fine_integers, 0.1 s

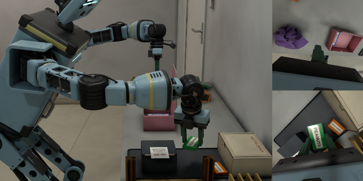R 657 -377 106, 8 20 -98, 93 -37 0, 47. L 521 257 183, 2 -18 -98, 5 -98 18, 0. Base. Camera 553 -1576 662, -7 95 -30, 100 7 0
65724,-37742,10629,-24919,-16837,-2671,4696,52069,25741,18329,29625,842,232,0,0,0,0

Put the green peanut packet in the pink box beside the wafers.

63964,-34017,12331,-25842,-15545,-2641,4431,52074,25709,18274,29631,845,217,32,0,1,0
